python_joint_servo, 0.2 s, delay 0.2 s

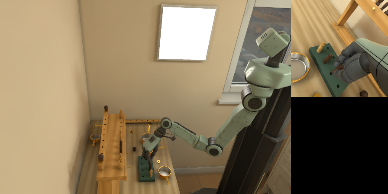R joints 44 12 102 29 -89 -47, 524 -271 85, 0 0 -100, 99 15 0, 5, tips 19 45 148, 30 68 150, 8 69 149, -13 49 70. Torso joints 667. Base. Camera 1056 593 1147, -41 -76 -51, -89 45 5
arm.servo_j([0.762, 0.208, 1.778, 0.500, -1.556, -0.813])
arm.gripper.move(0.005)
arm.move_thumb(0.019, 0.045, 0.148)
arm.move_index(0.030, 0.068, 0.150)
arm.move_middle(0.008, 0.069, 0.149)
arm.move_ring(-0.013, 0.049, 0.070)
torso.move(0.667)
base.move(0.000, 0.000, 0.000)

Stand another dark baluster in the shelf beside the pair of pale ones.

arm.servo_j([0.762, 0.328, 1.875, 0.514, -1.724, -0.726])
arm.gripper.move(0.000)
arm.move_thumb(0.020, 0.056, 0.143)
arm.move_index(0.029, 0.061, 0.147)
arm.move_middle(0.008, 0.063, 0.146)
arm.move_ring(-0.014, 0.052, 0.067)
